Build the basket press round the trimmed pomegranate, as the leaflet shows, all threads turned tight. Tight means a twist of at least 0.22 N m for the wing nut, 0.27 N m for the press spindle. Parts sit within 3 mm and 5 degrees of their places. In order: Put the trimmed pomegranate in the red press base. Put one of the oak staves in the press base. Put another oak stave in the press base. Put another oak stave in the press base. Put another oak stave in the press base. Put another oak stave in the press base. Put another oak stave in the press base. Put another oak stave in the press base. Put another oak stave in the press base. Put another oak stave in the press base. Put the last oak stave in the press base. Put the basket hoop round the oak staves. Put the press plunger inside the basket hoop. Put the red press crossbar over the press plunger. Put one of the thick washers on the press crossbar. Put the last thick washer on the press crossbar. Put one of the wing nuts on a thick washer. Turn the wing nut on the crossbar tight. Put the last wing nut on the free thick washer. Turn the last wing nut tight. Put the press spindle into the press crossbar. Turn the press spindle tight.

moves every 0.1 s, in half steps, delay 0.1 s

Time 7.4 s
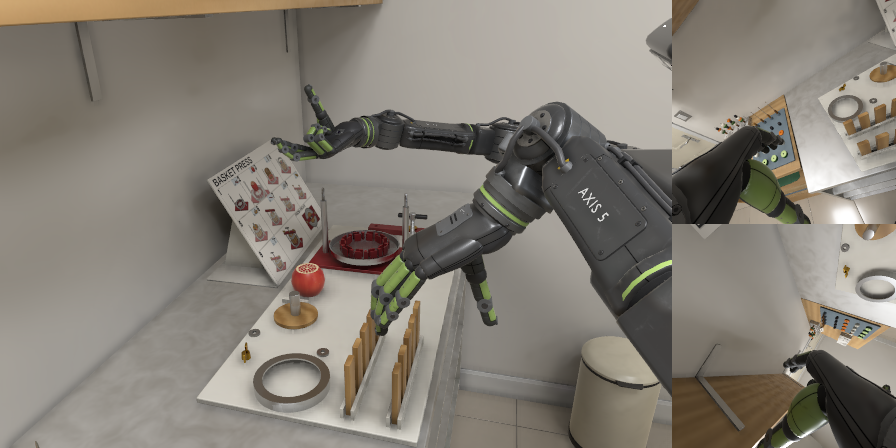C523 R479548500434430472450568446096t515488623i523606624m506606625r490540566l479539559e596577541 L526581375500600500600500490096t515512623i521394624m504394625r487393622l472396602e560556300

R491506508401518453500
R496532503406518447500
R504550501407520445500
R510558508412524446500
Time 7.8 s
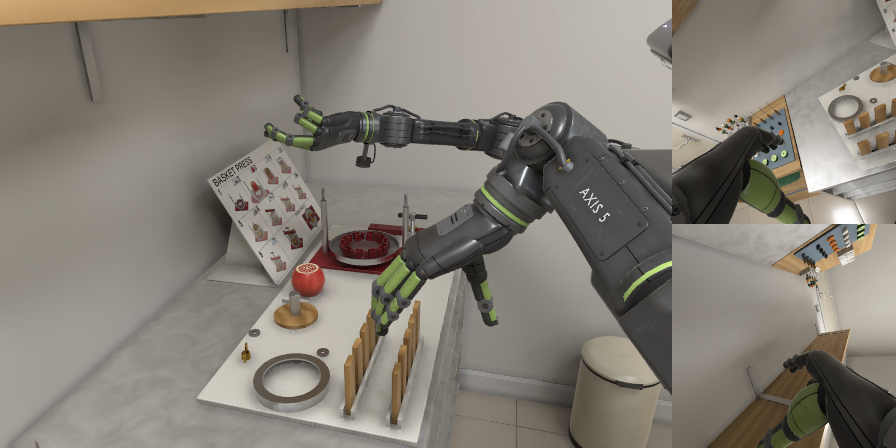C523 R475551505413459529458529414096t515488623i523606624m506606625r490540566l479539559e595574541 L526581375500600500600500490096t515512623i521394624m504394625r487393622l472396602e560555300

R514556528412532446500
R515544546413540450500e491484496
R520538551413546454500e495476497
R529534543418546457500e493474495
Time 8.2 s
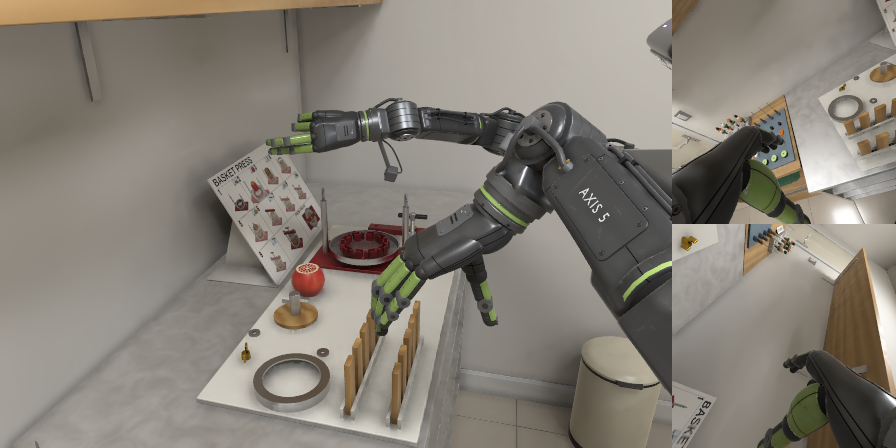C523 R478565512420523556441489420096t515488623i523606624m506606625r490540566l479539559e594571541 L526581375500600500600500490096t515512623i521394624m504394625r487393622l472396602e560555300

R537530531425546460500e493478495
R541524522429546463500e493482495
R542522518436544466500e497482496
R541514512441542469500e497480496
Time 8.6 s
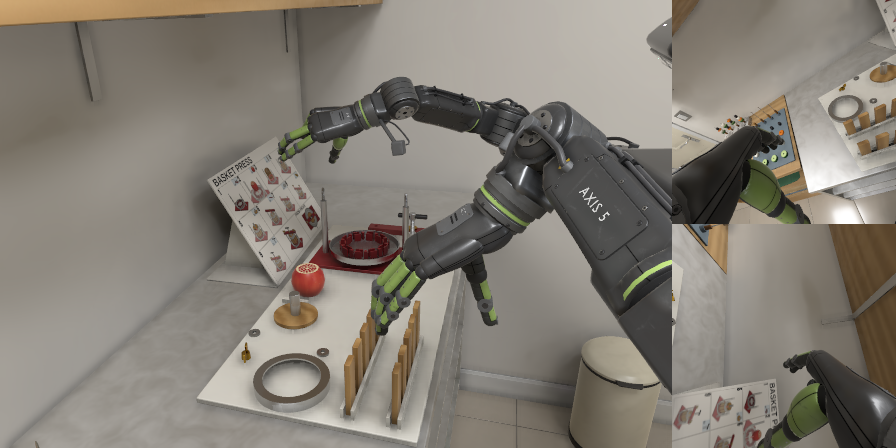C523 R486575519454574549413474458096t515488623i523606624m506606625r490540566l479539559e593566540 L526581375500600500600500490096t515512623i521394624m504394625r487393622l472396602e560555300

R540508508447540472500e497482496
R540504504454538474500e493488495
R537502501461532477500e497486496
R530498498467526480500
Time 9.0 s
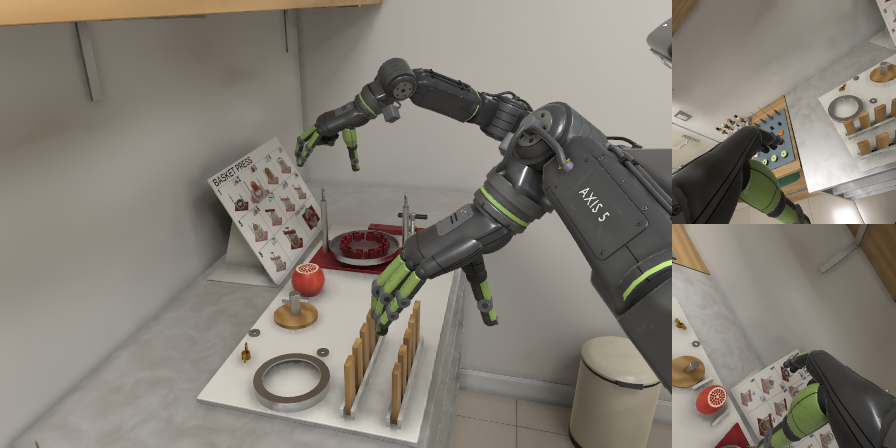C523 R496579520483596523401484496096t515488623i523606624m506606625r490540566l479539559e593563539 L526581375500600500600500490096t515512623i521394624m504394625r487393622l472396602e560555300

R526494497474522483500
R522494496481518487500
R516496497486512491500
R510496498493506495500
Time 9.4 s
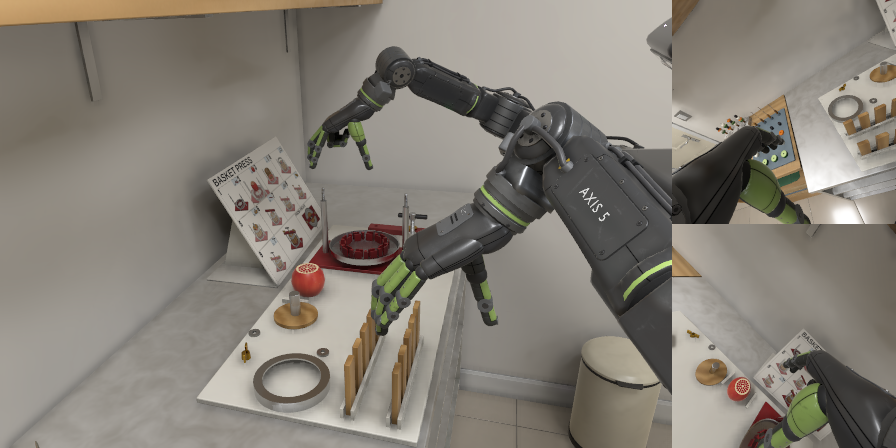C523 R502578519498600504401497515096t515488623i523606624m506606625r490540566l479539559e593561539 L526581375500600500600500490096t515512623i521394624m504394625r487393622l472396602e560555300

R505496497498502498500
hold
R502498500
hold
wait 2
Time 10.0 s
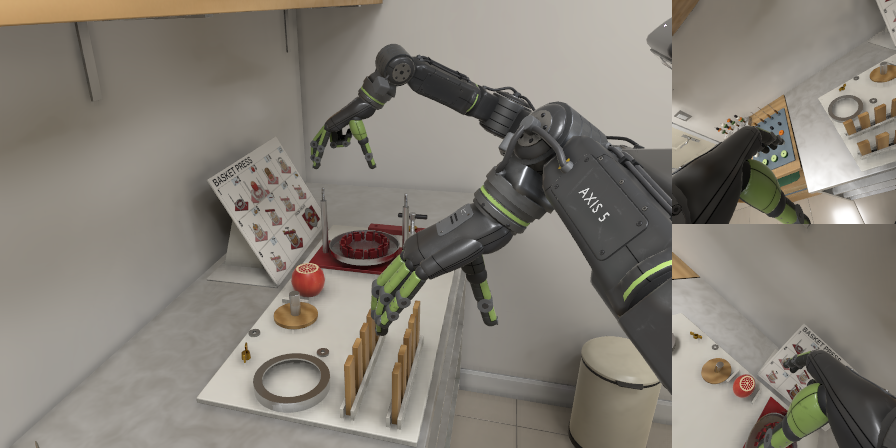C523 R503578519500600500402500518096t515488623i523606624m506606625r490540566l479539559e593561539 L526581375500600500600500490096t515512623i521394624m504394625r487393622l472396602e560555300

R497510496t500503501i500496501m500499500 L497496484
R489526496500502500500t500513503i500491503m500493501r500501498l500500499 L489490467
R477550496500504500500t500505501i500496501m500497500r500500499l501500500 L481484445
R469570496500506500500t500499500i500501500m500498500l500500501 L474480430502498500500
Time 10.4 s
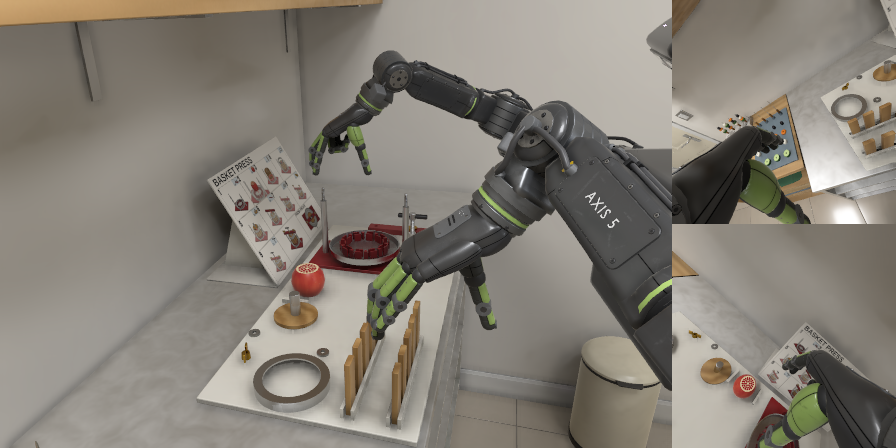C523 R501583519500600500402500519091t515495625i523600626m506602626r490540565l479539559e592562539 L524579371500600500600500490096t515512623i521394624m504394625r487393622l472396602e562556298

R462582495502506500500r500500501l500500501e480518494 L477484437
R460586494500506500500e478520492 L485488458
R460588496500506502500e471524489 L494492479
R463590497500506502500e473526489 L499496494
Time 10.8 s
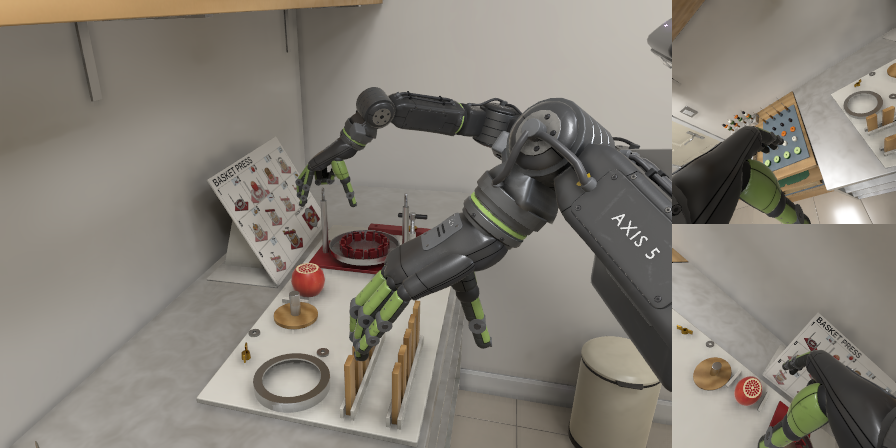C523 R493601518501600500403501523096t515491624i523602626m506602626r490540566l479539560e588566538 L520577359500600501600500491096t515512623i521394624m504394625r487393622l472396602e569560292

R463590497500506500500
R463588499500506500500
R467586496500506502500
R473580495500506502500
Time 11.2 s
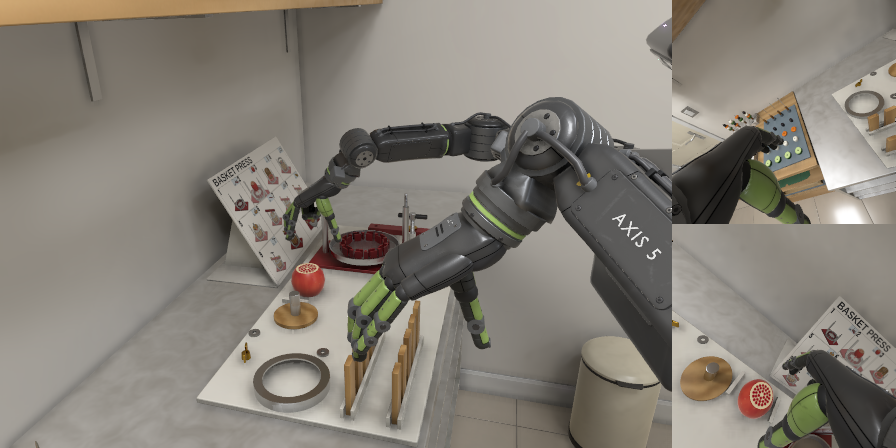C523 R484621518501600500404501527096t515491624i523602626m506602626r490540566l479539560e581572534 L520577359500600501600500491096t515512623i521394624m504394625r487393622l472396602e570560291

R483560497
R494538499
R500516500
hold
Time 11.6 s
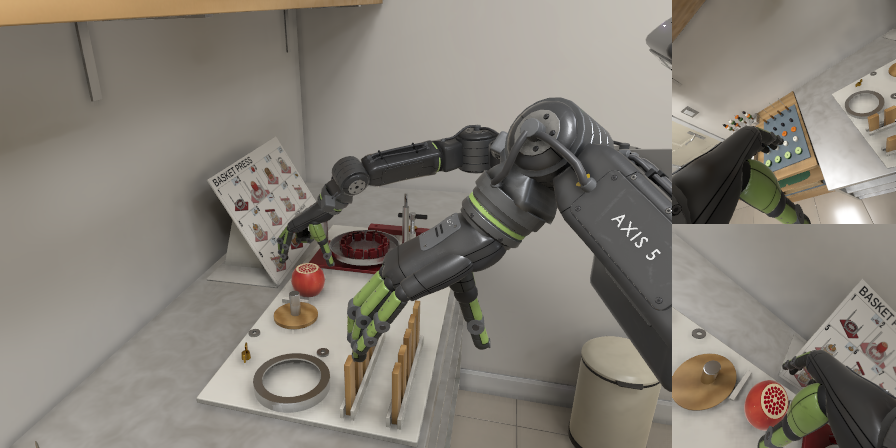C523 R481633517501600501404500529096t515491624i523602626m506602626r490540566l479539560e577577532 L520577359500600501600500491096t515512623i521394624m504394625r487393622l472396602e570560291

hold
R502496500502502500500
hold
R502498498500500500500
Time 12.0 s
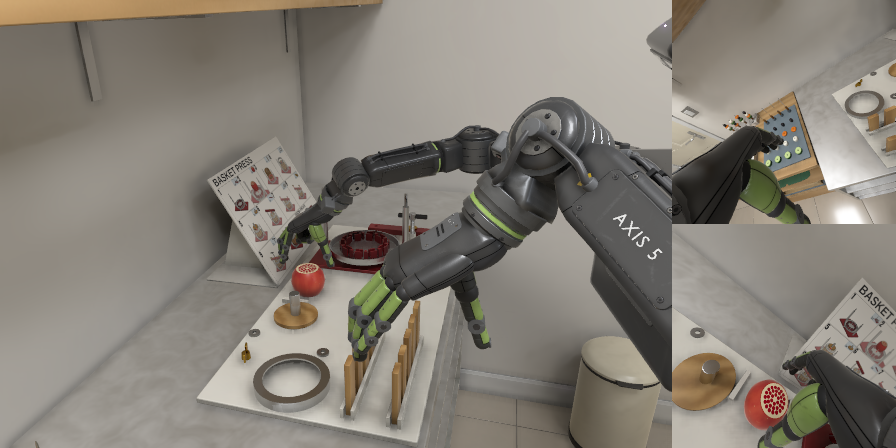C523 R481633518501600501405500530096t515491624i523602626m506602626r490540566l479539560e577578532 L520577359500600501600500491096t515512623i521394624m504394625r487393622l472396602e570560291

R502498500
hold
L504496499
hold
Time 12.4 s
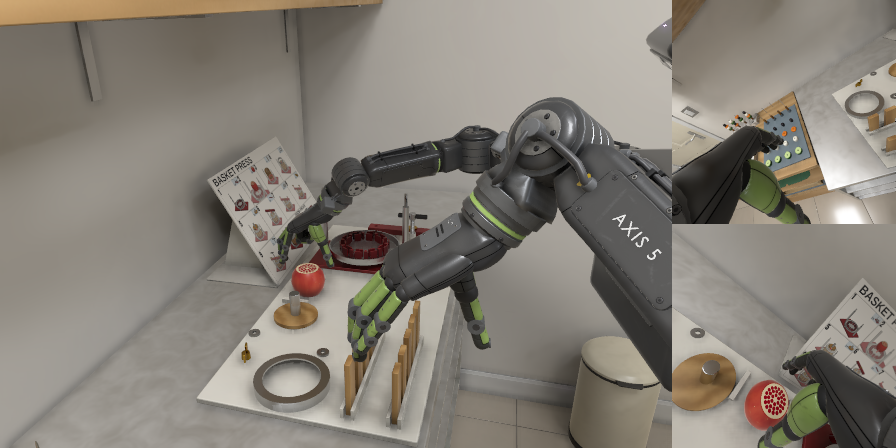C523 R480633518501600501405500530096t515491624i523602626m506602626r490540566l479539560e577578532 L520577359500600501600500491096t515512623i521394624m504394625r487393622l472396602e570560291

L504496499
L504498499
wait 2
R502508500
R502520500e495502497
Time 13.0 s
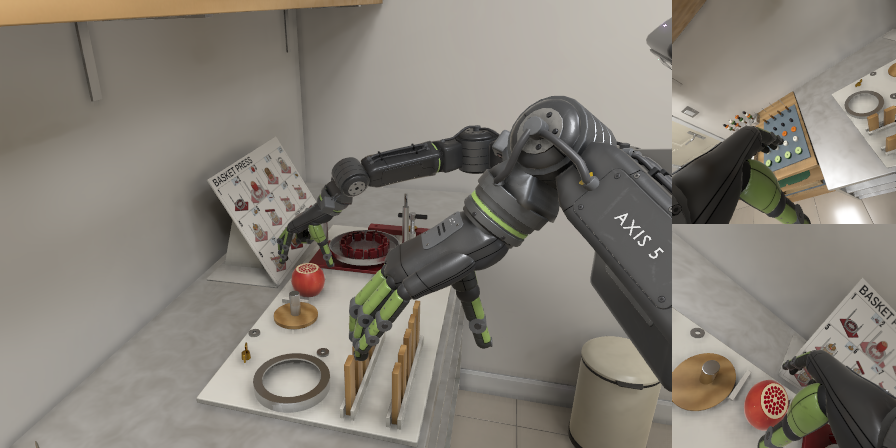C523 R480633518501600501405500530096t515491624i523602626m506602626r490540566l479539560e577578532 L520576359500600501600500491096t515512623i521394624m504394625r487393622l472396602e570560291

R502538502
R502546502t500507501i500496500m500495500
R504542499t500513501i500490500m500489500
R502526500t500511500i500490500m500489500
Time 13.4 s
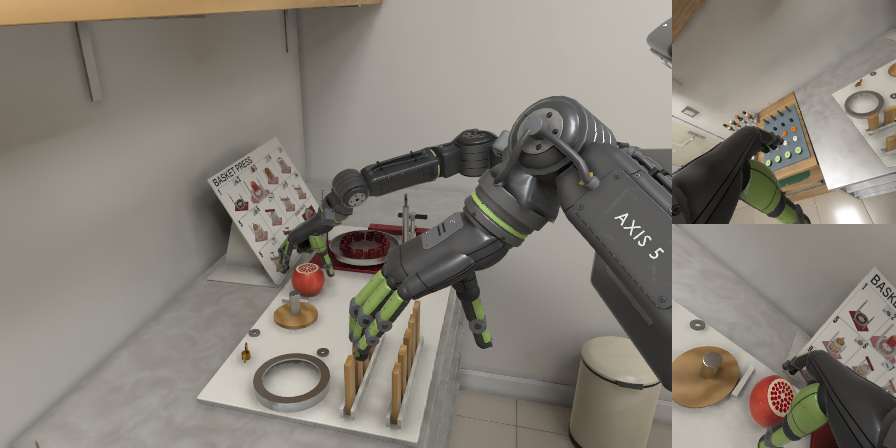C523 R481641518501600501405500530093t515493624i523601626m506601626r490540566l479539560e577580531 L520576359500600501600500491096t515512623i521394624m504394625r487393622l472396602e570560291

R502510500t500508499i501491499m500489499
Rt500496500i501492500m500495500
Rt500502500i500501500m500499500
Rt500510501i499501501m500499500r500500498l500500498
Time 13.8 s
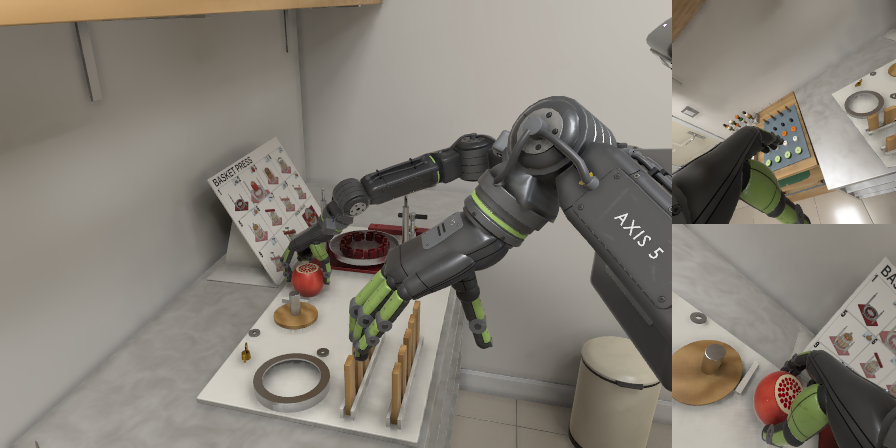C523 R481645518501600501405500530074t515501624i524589625m506589625r490540566l479539560e576582531 L520576359500600501600500491096t515512623i521394624m504394625r487393622l472396602e570560291

Rt501518500i499499500m500497499r500500497l501500497
Ri500495500m500495499
R500500500i500493500m500492500r500500497l501501497
Ri500491501m500491500r500500497
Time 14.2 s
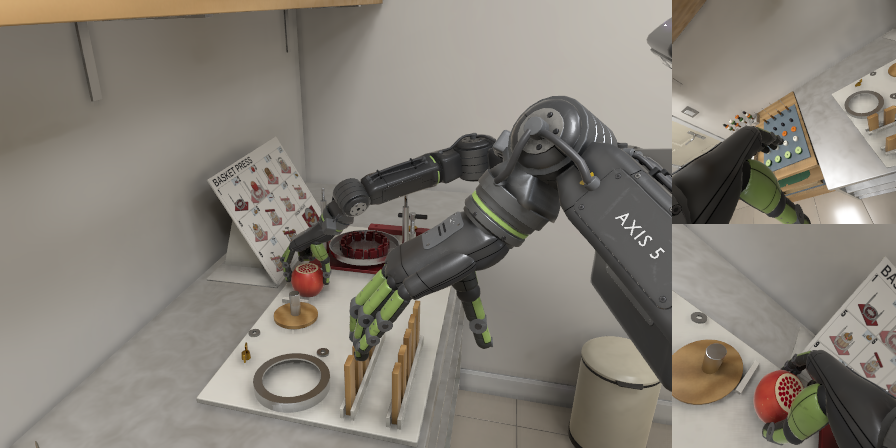C523 R481645518501600501405500530072t516505625i524592625m506591625r491540564l479539557e576582531 L520576359500600501600500491096t515512623i521394624m504394625r487393622l472396602e570560291

R502496500t500513500l500500498
R504482501500502500500i499492500r500500497l500500498
R509464506500506500500
R525442526500514500500r499500497l500501498
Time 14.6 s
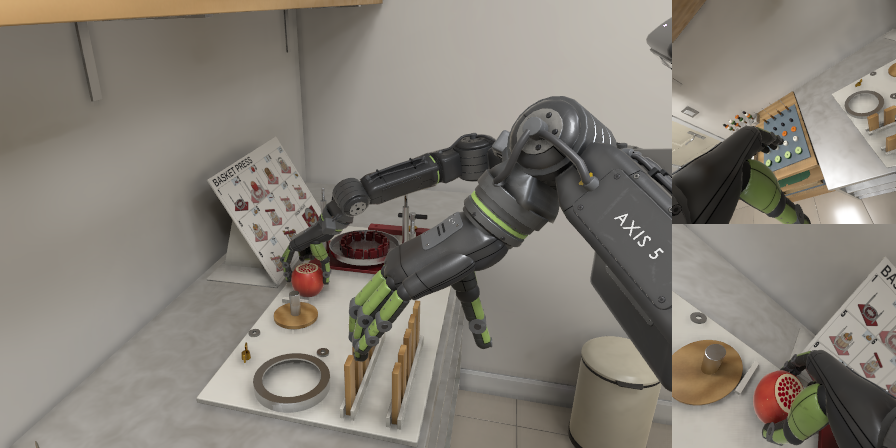C523 R481644518501600501405501530071t515504625i524590626m506590625r491540560l479540554e577581531 L520576359500600501600500491096t515512623i521394624m504394625r487393622l472396602e570560291

R544430546500522500500
R560432564500526500500
R568442574500528500500i500494500r500501499l500501498e560476535
R573454579500528500500e565480530
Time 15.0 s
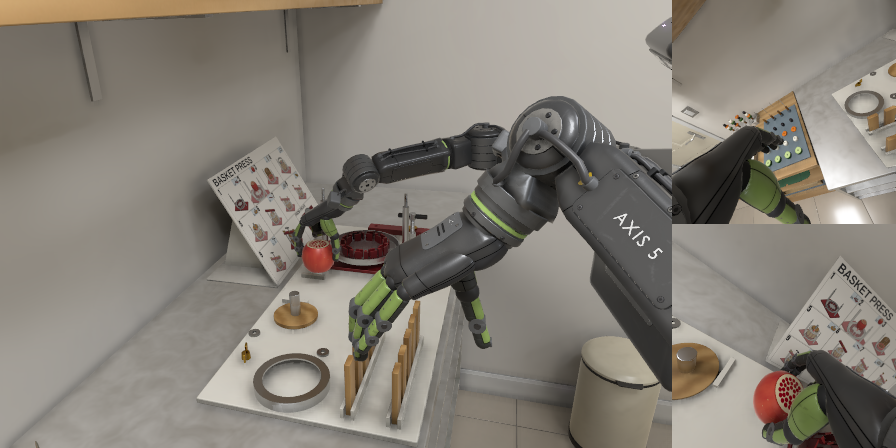C523 R489631527501600501410500544071t515504625i523590625m506590625r490540558l479541553e585577537 L520576359500600501600500491096t515512623i521394624m504394625r487393622l472396602e570560291

R573462577500528500500e564486526
R570468576500526500500r500502499
R565476573502524500500
R557488560502522500500
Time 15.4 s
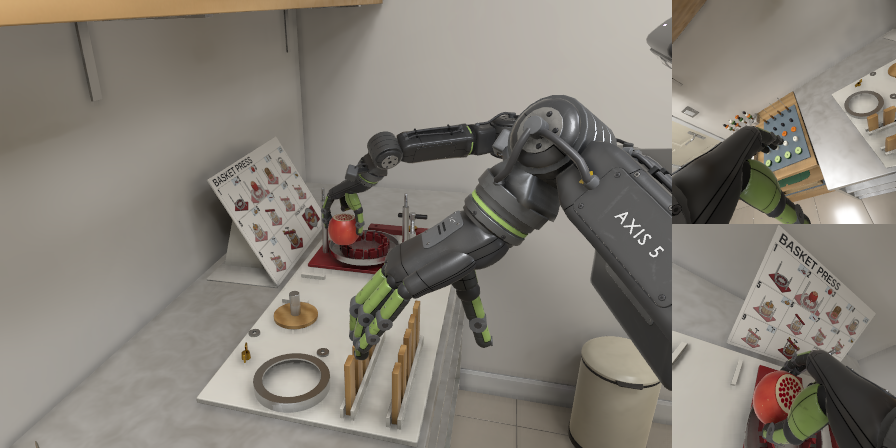C523 R505623544500600501421500562071t515504625i524590625m506590625r490541557l478542551e600574543 L520576359500600501600500491096t515512623i521394624m504394625r487393622l472396602e570560291

R546500546500518500500
R533514532500514498500
R520524520500510498500
R510526508
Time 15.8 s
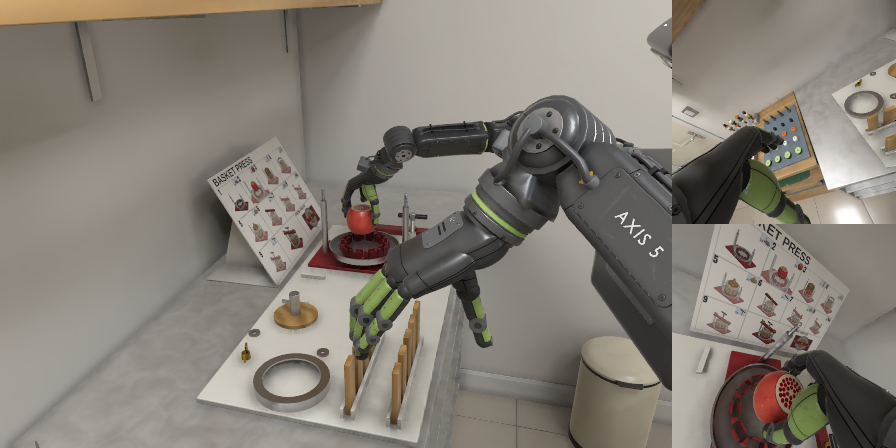C523 R515624555501600501431500572071t515504625i524590625m506590625r490543556l478542551e608574545 L520576359500600501600500491096t515512623i521394624m504394625r487393622l472396602e570560291

R504522501500502500500
hold
R501500496
hold
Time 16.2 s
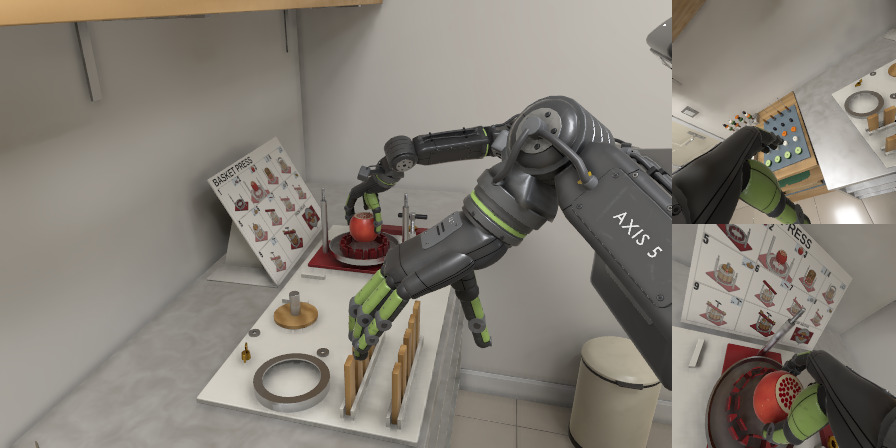C523 R516629557501600501433501574071t515504625i524590625m506590625r490543556l478542551e609575545 L520576359500600501600500491096t515512623i521394624m504394625r487393622l472396602e570560291

hold
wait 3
R500494498
hold
hold
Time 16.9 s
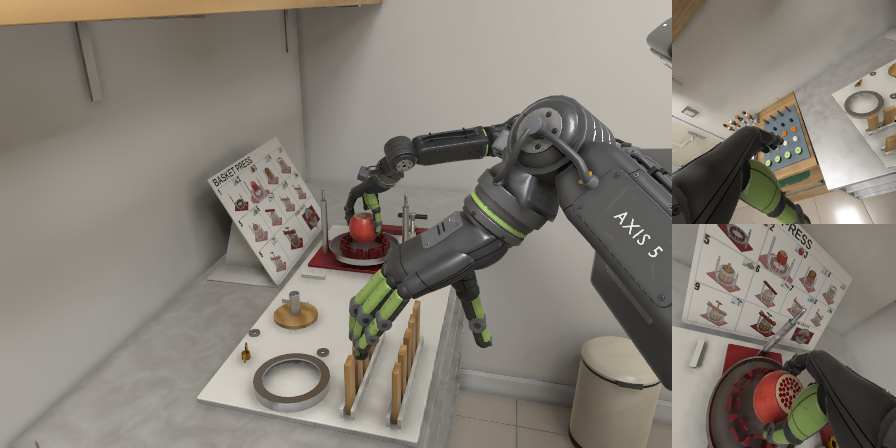C523 R516629556501600501432500574071t515504625i524590625m506590625r490543556l478542551e608575545 L520576359500600501600500491096t515512623i521394624m504394625r487393622l472396602e570560291

hold
R502510498
R501524496
R502532498
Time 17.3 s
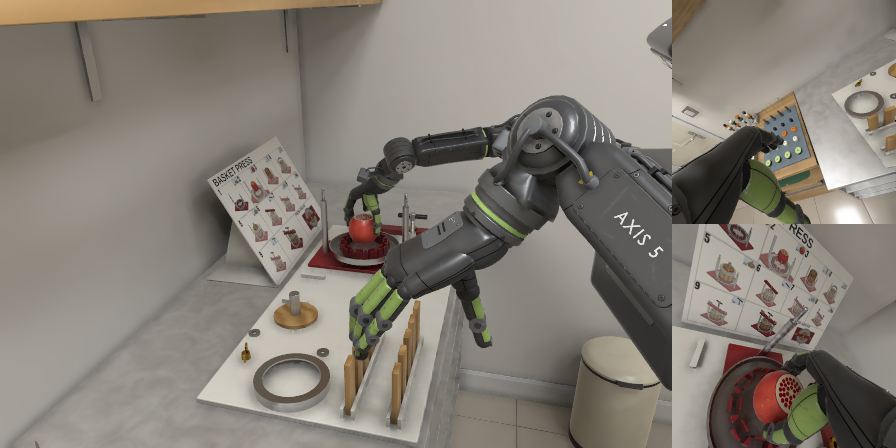C523 R515631556501600501432501574071t515504625i524590625m506590625r490543556l478542551e608575545 L520576359500600501600500491096t515512623i521394624m504394625r487393622l472396602e570560291

R502528498
R504514497
R504502497
hold
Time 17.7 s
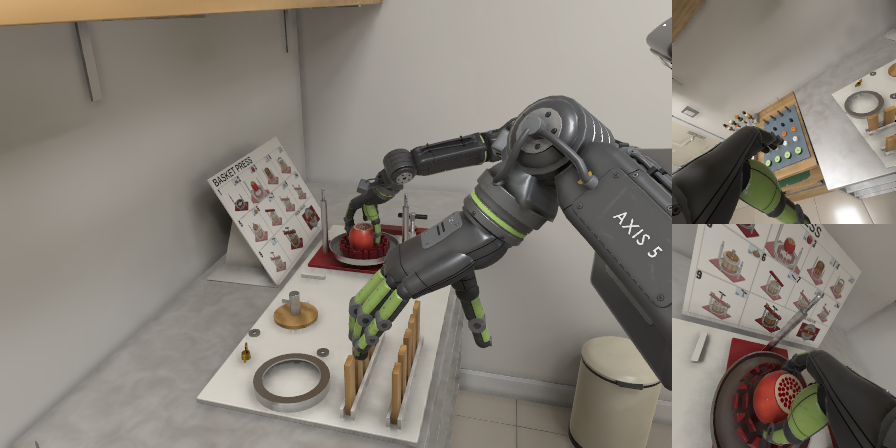C523 R515636556501600501432500574071t515504625i524590625m506590625r490543556l478542551e608577545 L520576359500600501600500491096t515512623i521394624m504394625r487393622l472396602e570560291

hold
Rt501511500i499495500m500495499
Rt500504500i500498500m500498500
Rt500499500i500501500m500501500
Rt500497500i500503500m500503500
Rt500496500i500505500m500505500
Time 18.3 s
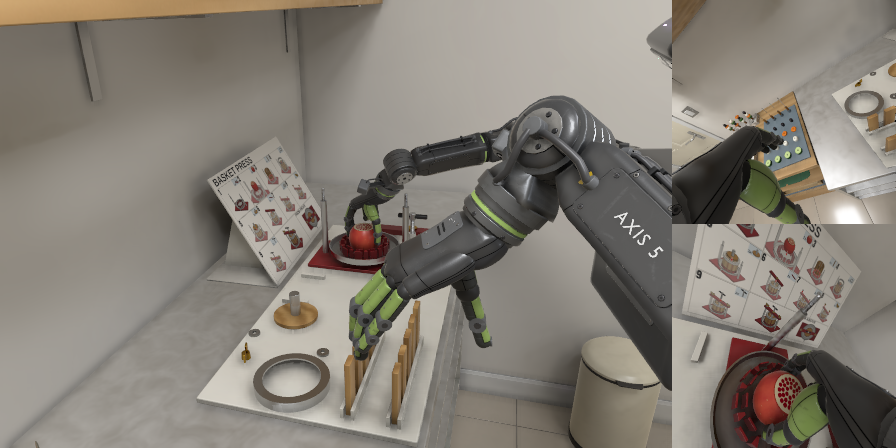C523 R515636556501600501432500574074t515502625i524591625m506591625r490543556l478542551e608577545 L520576359500600501600500491096t515512623i521394624m504394625r487393622l472396602e570560291

Rt500494500i500506500m500507500r500500503l500499504
Rt500496500i500504500m500505500r500499504l500499503
Rm500502500r500498507l501498505
R502496500l500500503
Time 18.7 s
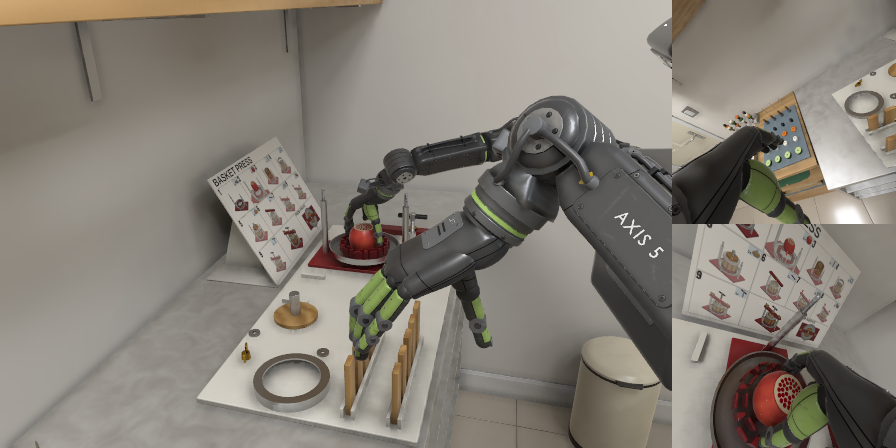C523 R515636556501600501432500574087t515496625i524598625m506598625r490542560l478540554e608577545 L520576359500600501600500491096t515512623i521394624m504394625r487393622l472396602e570560291

R502484500r500501503l500500503
R502468498t500505500i500493500m500494500r500500503l500499504
R501456496t500511500i500487500m500488500l501499503
R502450491500498500500t499511500i500488500m500488500
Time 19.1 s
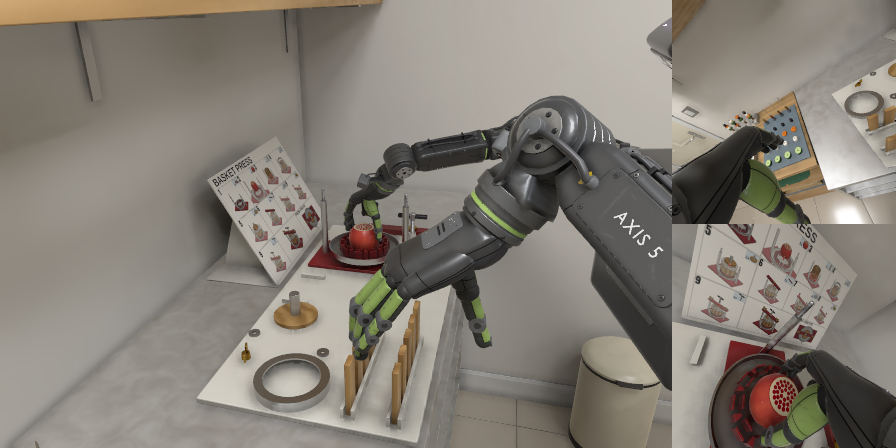C523 R515632556501600501432500574079t516499625i524593625m506594625r490541565l478539559e608576545 L520576359500600501600500491096t515512623i521394624m504394625r487393622l472396602e570560291

R504450467500492500500t499510500i500488500m500488500
R504454436500488500500t500510500i500488500m500488500
R503466412502486500500t500509500i500488500m500488500
R502476398500484500500t500509500i500488500m500488500e485488497 Le500500500
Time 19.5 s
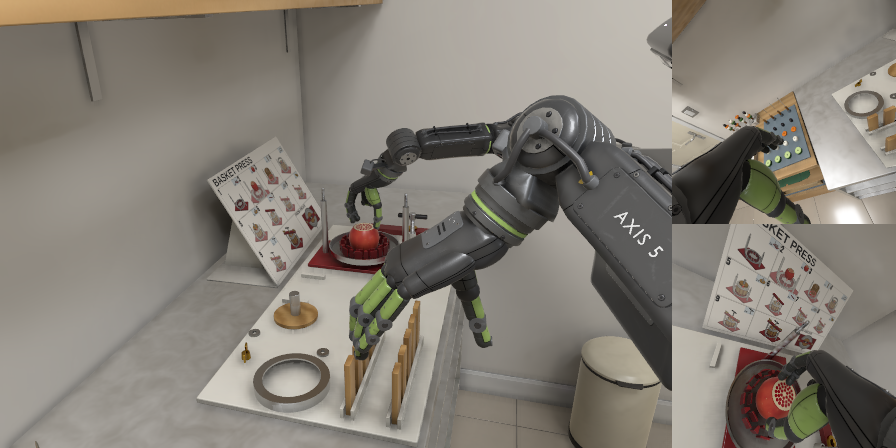C523 R516623547501600501428500569049t515513625i524577625m506577625r490541566l479539560e609575545 L520576359500600501600500491096t515512623i521394624m504394625r487393622l472396602e570560291

R503484391500482500500t500510500i500495500m500495500
R503486391500482500500t500511500i500495500m500494500
R503492391500484500500t500502499m500497499
R503494391498484500500t501505498i499493499m500493498r500500498l500500499
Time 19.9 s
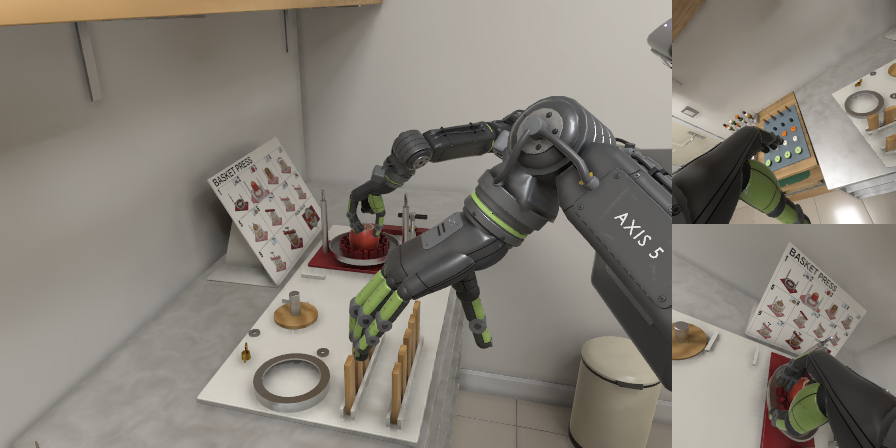C523 R515620524500600502420499560028t515525625i524568625m506568626r490541566l479539560e605573544 L520576359500600501600500491096t515512623i521394624m504394625r487393622l472396602e570560291

R503496391498484500500t500503500i500499500m500499500r500499500l500499500 L502498500
R505498393500484498500t501509499i500498500m500498500r500500499l500500499e447492482
R505500393500482498500t501512498i500497499m500497499r500500497l501500497e440490475
R503500391500482500500t500499500i500501500m500501500r500500501l500500501e437490472
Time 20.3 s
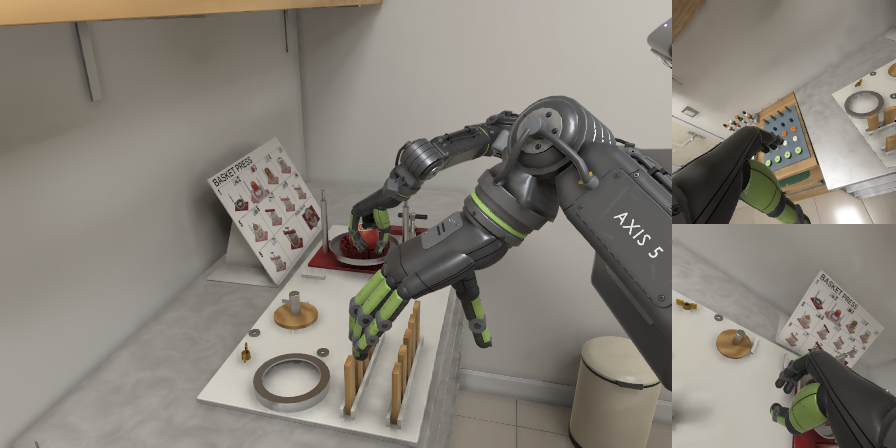C523 R516619500501600502413500549018t516531624i524564625m506564625r490540565l479539559e595572541 L520576359500600501600500491096t515512623i521394624m504394625r487393622l472396602e570560291

R503502393500484500500t499495501m500502501
R503504393498484500500l500500502
R502510400498484500500
R502514410500484500500
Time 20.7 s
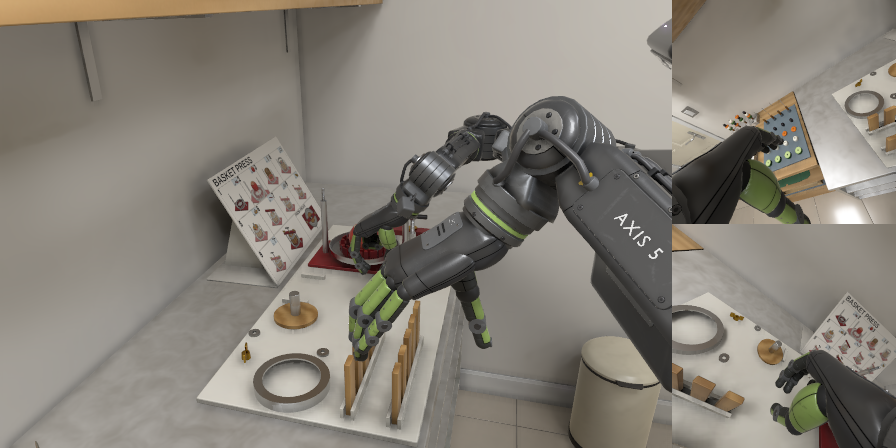C523 R515620477500600501408500538021t515529624i524565625m506565625r490540566l479539560e580571534 L520576359500600501600500491096t515512623i521394624m504394625r487393622l472396602e570560291

R504516436500488500500
R505516462498492500500
R503510485
R504504497
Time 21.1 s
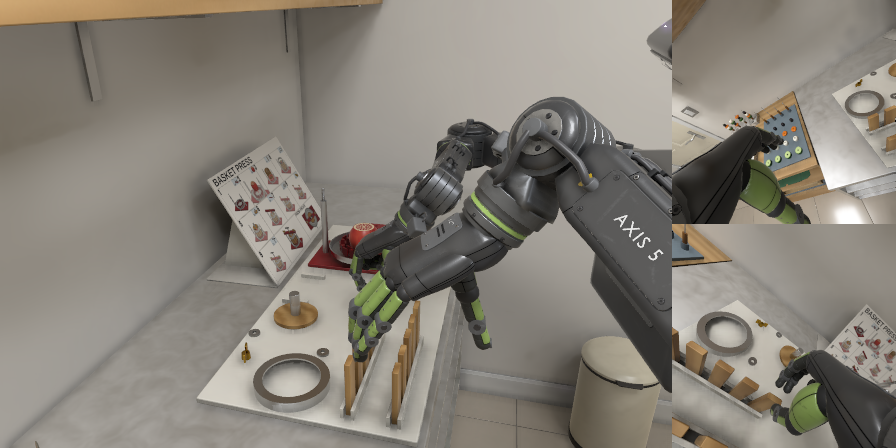C523 R515624464500600501405500531022t515528624i524565625m506565625r490540566l479539560e571573527 L520576359500600501600500491096t515512623i521394624m504394625r487393622l472396602e570560291

hold
hold
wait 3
R503498504
hold
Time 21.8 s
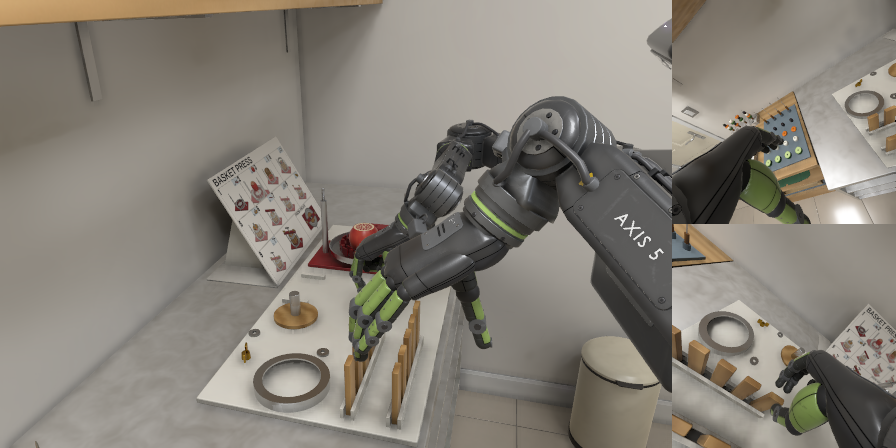C523 R516625464500600501405500531022t515528624i524565625m506565625r490540566l479539560e571574527 L520576359500600501600500491096t515512623i521394624m504394625r487393622l472396602e570560291

hold
hold
R500512502
R500526502t500505500i500496500m500495500e498508498
